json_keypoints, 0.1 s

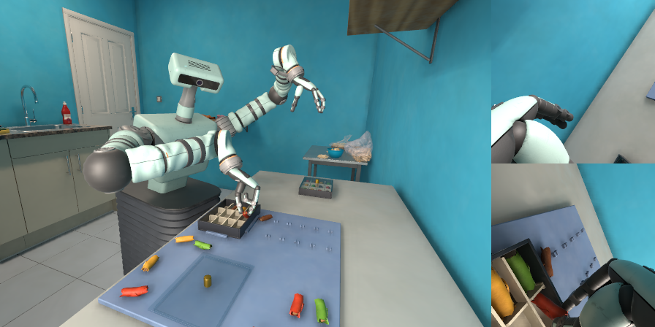R 533 -160 51, 9 -31 -95, 96 28 0, 4, tips 14 27 105, 13 50 106, 5 37 57. L 561 159 318, 0 0 -100, -100 0 0, 81, tips 13 10 103, 18 -89 104, 3 -90 105. Camera 868 -657 329, -55 80 -24, 82 57 2
{"right": {"points": [522.4, -122.3, 164.3, 521.5, -163.0, 50.8, 544.8, -156.3, 50.8], "thumb": [13.5, 26.5, 104.6], "index": [13.4, 49.5, 106.2], "middle": [5.3, 37.1, 56.8]}, "left": {"points": [561.3, 159.5, 437.7, 510.9, 159.4, 317.8, 611.5, 159.4, 317.7], "thumb": [12.7, 10.3, 103.3], "index": [17.8, -89.0, 104.3], "middle": [3.4, -89.5, 105.3]}}

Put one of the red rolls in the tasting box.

{"right": {"points": [522.3, -122.4, 164.1, 520.5, -163.4, 50.6, 545.7, -156.1, 50.6], "thumb": [13.6, 25.4, 104.5], "index": [13.5, 51.0, 106.1], "middle": [5.2, 37.1, 57.1]}, "left": {"points": [561.3, 159.5, 437.7, 510.9, 159.5, 317.7, 611.5, 159.5, 317.7]}}
